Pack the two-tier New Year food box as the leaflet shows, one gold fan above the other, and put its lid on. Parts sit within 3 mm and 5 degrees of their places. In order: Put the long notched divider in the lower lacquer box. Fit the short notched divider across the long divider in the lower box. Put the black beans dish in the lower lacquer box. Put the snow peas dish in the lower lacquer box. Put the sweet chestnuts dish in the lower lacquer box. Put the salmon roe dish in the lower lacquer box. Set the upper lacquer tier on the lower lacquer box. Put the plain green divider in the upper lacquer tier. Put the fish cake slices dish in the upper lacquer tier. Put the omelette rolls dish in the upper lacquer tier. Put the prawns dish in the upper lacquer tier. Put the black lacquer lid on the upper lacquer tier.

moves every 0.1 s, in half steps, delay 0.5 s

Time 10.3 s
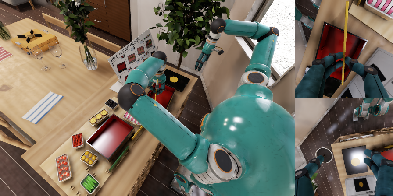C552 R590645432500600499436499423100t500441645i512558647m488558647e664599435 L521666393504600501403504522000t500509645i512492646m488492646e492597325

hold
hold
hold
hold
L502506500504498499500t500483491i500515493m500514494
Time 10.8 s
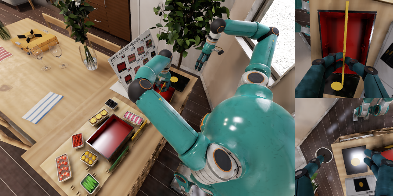C552 R590645432499600499436499423100t500441645i512558647m488558647e664599435 L527670399505600499410505543000t500509645i512492646m488492646e496599331

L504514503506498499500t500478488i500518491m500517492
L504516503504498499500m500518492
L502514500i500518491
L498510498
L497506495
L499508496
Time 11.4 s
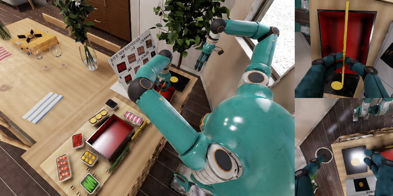C552 R590645432499600499436499423100t500441645i512558647m488558647e664598435 L527671399505600501410504543000t500509645i512492646m488492646e495600330

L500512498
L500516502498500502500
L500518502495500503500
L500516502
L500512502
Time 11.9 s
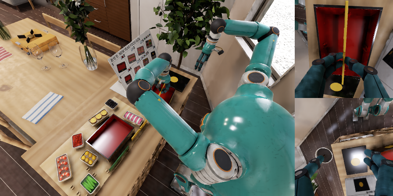C552 R590645432499600499436499423100t500441645i512558647m488558647e664598435 L527674399506600503409504542000t500508644i512492646m488492646e495601330

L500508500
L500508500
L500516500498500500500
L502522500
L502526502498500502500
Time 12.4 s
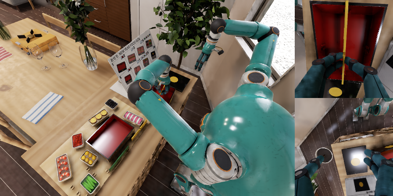C552 R590645432499600499436499423100t500441645i512558647m488558647e664598435 L527678399504600500409504542000t500508644i512492646m488492646e496603332

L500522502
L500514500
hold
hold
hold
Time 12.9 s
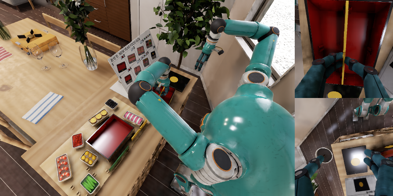C552 R590645432499600499436499423100t500441645i512558647m488558647e664598435 L528683399504600499409504542000t500508644i512492646m488492646e496606333

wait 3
Lt500489495i500509496m500509496
Lt500499500i500501500m500501500
Lt500501500i500499500m500499500
Lt500502500i500497500m500497500
Lt500503499i500496499m500496499
Lt500505500i500495500m500495500
hold
hold
L497484495
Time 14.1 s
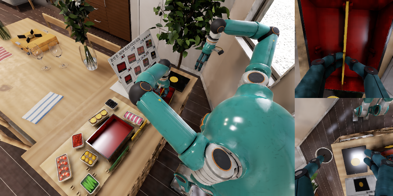C552 R590645432499600499436499423100t500441645i512558647m488558647e664598435 L528685399504600499409504542003t500511645i512490647m488490647e496607334

L494452489
L482438466500502500500
L466448434500506502500
L454468413502508502500
L448484406500508502500
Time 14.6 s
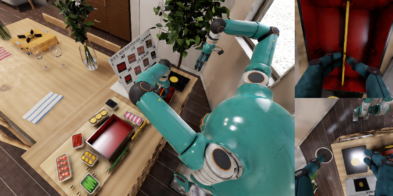C552 R590645432499600499436499423100t500441645i512558647m488558647e664599435 L527684399504600499409504542013t500515645i512486647m488486647e496606333

L448494404500506502500
L448496402500506502500
L450498402500508500500t500501500i500499500m500499500e467486400
L450498404500508500500e474490397
L448500404500506502500
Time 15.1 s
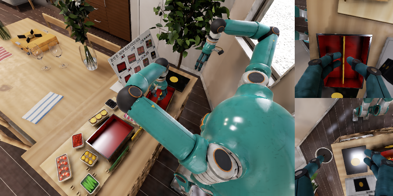C552 R590645432499600499436499423100t500441645i512558647m488558647e664598435 L518673381502600500412502547013t500516645i512486647m488485647e485597315

L448504402500506502500
L455516411500506502500
L465530432500506502500
R500500500 L478530459
L491516484500502500500
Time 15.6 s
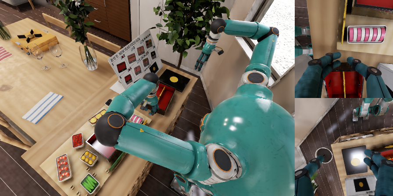C552 R590645432499600499436499423100t500441645i512558647m488558647e664599435 L504672354500600501415500552014t500516645i512485647m488485647e476595286

L498504498500502500500
L500500500
hold
hold
hold
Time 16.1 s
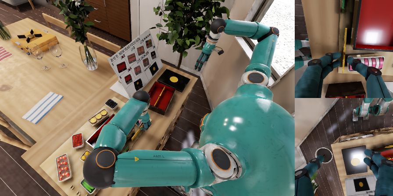C552 R590645432499600499436499423100t500441645i512558647m488558647e664599435 L496678338500600502417499556015t500516645i512485647m488485647e475598268

hold
L498508502
L498520502
L498530502
L498534500e496508507
L500524500
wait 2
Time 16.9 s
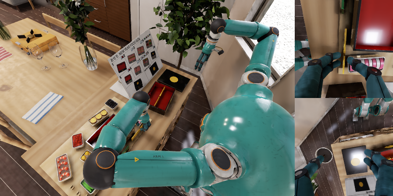C552 R590645432499600499436499423100t500441645i512558647m488558647e664599435 L496679338499600502417499556015t500516645i512485647m488485647e475599269

Lt500497500i500504500m500504500
Lt500496500i500505500m500505500
Lt500496500i500505500m500505500
Lt500496500i500505500m500505500
Lt500496500i500505500m500505500
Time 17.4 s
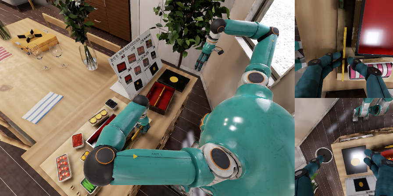C552 R590645432499600499436499423100t500441645i512558647m488558647e664599435 L495684339499600501417499556015t500516645i512485647m488485647e474601270

Lt500496500i500505500m500505500
Lt500498499i500502499m500502499
Lt500494497i500505497m500505497
Lt500489494i500508495m500508495
Lt500488494i500509496m500509496
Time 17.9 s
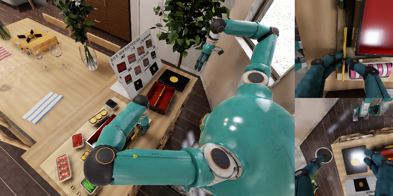C552 R590645432499600499436499423100t500441645i512558647m488558647e664599435 L495684339499600502417499556003t500511645i512491647m488491647e474601270

Lm500509496
hold
Li500509496
hold
hold
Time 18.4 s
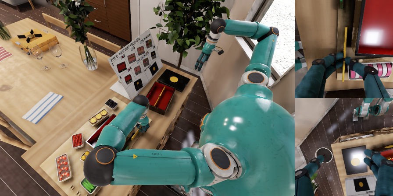C552 R590645432499600499436499423100t500441645i512558647m488558647e664599435 L495684339499600502417499556000t500510644i512492646m488492646e474601270

R493492494500498500500t500501500i500498500m500498500 L500488500
R485484485500498502500t500504500i500496500m500496500 L500476500500500498500
R471482472499498504500t500506500i500497500m500497500 L498474500499496484500
R456486456499496506500t500514501i500492501m500492501 L494474501498492469500
R441488441496496507500t500502500i500496500m500496500 L491472502497488454500
R430488431496498509500t500499500i500496500m500496500e423496525 L489466506497484442500
R434490434496498511500t500498500i500497500m500497500 L488458508501484437500
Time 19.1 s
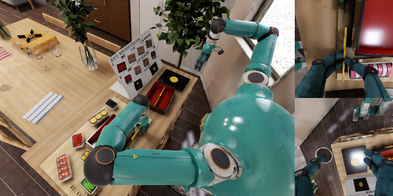C552 R589644431499600499436499423099t500442645i512557647m488557647e662599436 L495683339499600502417499556000t500509644i512492646m488492646e475600269

R441492441496496511500t500501500i500496500m500496500 L486446509505484436500
R446494446493496513500t500503500i500496500m500496500 L485436511507482436500
R447494449493498515500t500504500i500496500m500496500 L485432511508482438500
R449494449493498517500t500504500i500496500m500496500 L485430511510484439500
R449494449492496519500t500507500i500496500m500496500 L485430511511484437500
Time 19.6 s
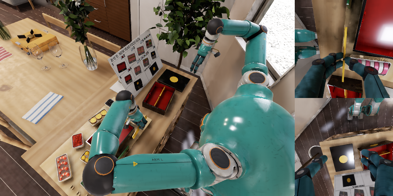C552 R574640416493600497439493421086t500448646i512551647m488551647e645599442 L494674339537593502418532547000t500509644i512492646m488492646e474603265

R447494449492496519500t500503500i500495500m500495500 L485430513513484437500
R447494449490496520500t500506500i500495500m500495500 L487428514514482440500e496522501
R448494447489496522500t500502500i500495500m500495500e467498500 L490436510516482440500
R450494447489498522500t500504500i500495500m500495500 L492446509521484439500
R450492447489498522500t500505500i500495500m500495500 L494462507522484439500
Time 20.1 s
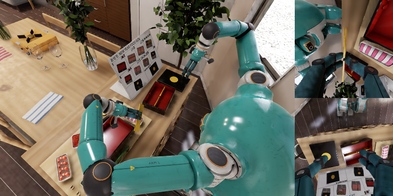C552 R561638402482598492442482421077t500452646i512545647m488545647e634599444 L491657342578561517439568541000t500509644i512492646m488492646e473608264

R449494449489496522500i500495500m500495500 L497474505522484441500
R449494449487496524500t500505500i500495500m500495500 L499486504521486447500
R449494449487496526500t500505500i500495500m500495500 L502494502519488459500
R449496449486498528500t500505500i500495500m500495500 L502500500511492476500
R450494447486498528500t500505500i500494500m500494500
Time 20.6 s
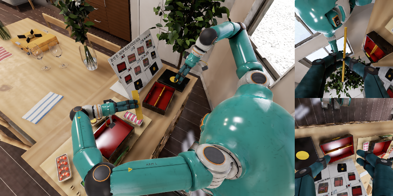C552 R544636386462591482450463421062t500459646i512538647m488538647e620600445 L488637346593500537481585549000t500509644i512492646m488492646e472618262

R448494447486496528500t500506500e460520496
R444496446484496529500t500506500i500494500m500494500e456522493
R436494434484498529500t500506500
R427492426483498531500t500506499i500495499m500495499
R434496434483498531500t500515495i500488496m500488496
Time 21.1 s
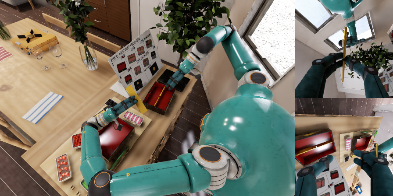C552 R530634371443577470463444425047t500466646i512531647m488531647e609605444 L487633346581461543505579561000t500509644i512492646m488492646e473626260

R449496451483498531500t500504500i500498500m500498500
R471498472484498529500t500506498i500495499m500495499
R486500487487498524500t500498502i500501502m500501502
R495500495491498514500t500505499i500496499m500496499
Rt500497502i500502501m500502501
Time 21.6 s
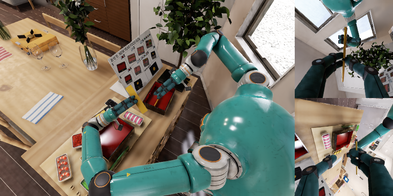C552 R512632353426554459483427434030t500476645i512523646m488523646e592615440 L487633346581461543505579561000t500509644i512492646m488492646e473626260

R500500500i500501500m500501500
Rt500497501i500502501m500502501
hold
hold
hold
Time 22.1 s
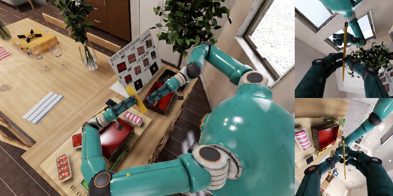C552 R506631347419534452500418442019t500482644i512518646m488518646e590627439 L487633347581462543505579561000t500509644i512492646m488492646e473626260

R486506497502500500500t500501500i500499500m500499500
R473512492502500502500t500505499i500496499m500496499
R474512489t500501500i500499500m500499500
R478510489t500504499i500496499m500496499
R480508488t500501500i500498500m500498500
R482508490t500503499
R489506494t500500501
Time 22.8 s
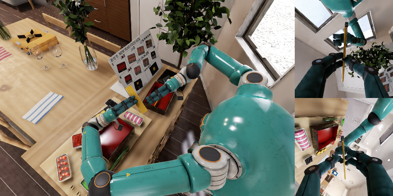C552 R504632347418533453500418442021t500481645i512519647m488519647e588628438 L487633346582462543505579561000t500509644i512492646m488492646e473626260

Rt500503499i500498499m500498499
R500500500t500498501i500501501m500501501
Rt500503499i500498499m500498499
Rt500501501i500498501m500498501
Rt500503501i500496501m500496501
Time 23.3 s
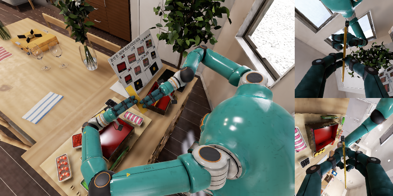C552 R498635344418533452501418442014t500485644i512515646m488515646e583631435 L487633346581461543505579561000t500509644i512492646m488492646e473626260

Rt500503501
Rt500505500i500495500m500495500
Rt500505500i500494500m500494500
Rt500505500i500494499m500494499
Rt500503498i500497498m500497498
Rt500508496i500494497m500494497
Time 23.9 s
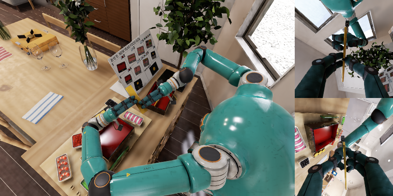C552 R498635344418533452501418442009t500487646i512513647m488513647e583631435 L487633346581461543505579561000t500509644i512492646m488492646e473626260

Rt500512493i500491495m500490495
Rt500512494i500490496
Rt500512494m500489495
Ri500490496
hold
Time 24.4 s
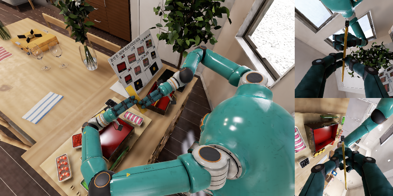C552 R498635344418533452501418442001t500491645i512509647m488510647e583631435 L487633346582462543505579561000t500509644i512492646m488492646e473626260

hold
Lt500495498i500505498m500505498
Lt500499500i500501500m500501500
Lt500501500i500498500m500498500
Lt500502500i500497500m500497500
Lt500503500i500496500m500496500
Lt500505500i500494500m500495500
Lt500505500m500495500
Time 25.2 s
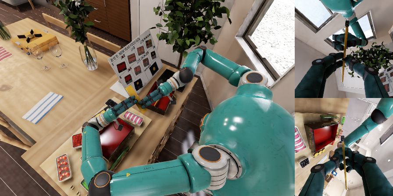C552 R498635344418533452501418442000t500492645i512509647m488509647e583631435 L487633346581461543505579561001t500510645i512492646m488492646e473626260

Lt500503500
Li500498500
hold
hold
hold
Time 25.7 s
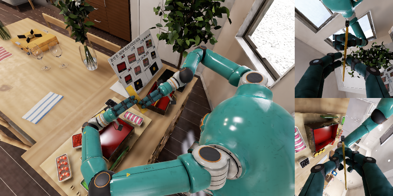C552 R498635344418533452501418442000t500492645i512509647m488509647e583631435 L487633346581461543505579561013t500516645i512486646m488486646e473626260

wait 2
R504498503503500495500 L484508491
R508496512509500484500 L454522476
R520506531518498471500 L448522475497496505500t500502500i500498500m500498500
R538528555522496462500 L469506490490490518500
R552544574523496456500 L487498505481482533500t500504500i500496500m500496500e506450469
R557552579523496458500 L486506518473476542500e509442465
R557556579525494456500 L478520526467472544500t500504500i500496500m500496500e511446467
